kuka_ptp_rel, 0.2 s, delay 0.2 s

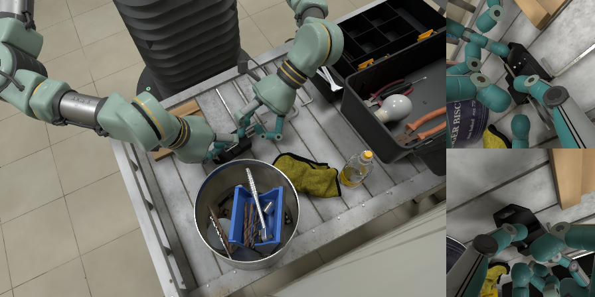R joints 70 30 -76 80 -115 88 74, 556 -96 30, -4 41 -91, -56 74 36, 9, tips 0 0 147, 16 10 108, -16 9 108. L joints 40 13 -32 84 -136 92 169, 550 -28 36, 10 -78 -62, -92 16 -35, 10, tips 0 0 146, 16 -10 109, -16 -9 108. Torso joints 206. Base. Camera 858 -147 643, -43 9 -90, 44 89 -12

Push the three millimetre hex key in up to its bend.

R: PTP_REL {A1 -0.24, A2 -0.78, A3 0.41, A4 -0.98, A5 0.75, A6 0.10, A7 -0.21}
R: GRIP(9.2)
L: GRIP(22.8)
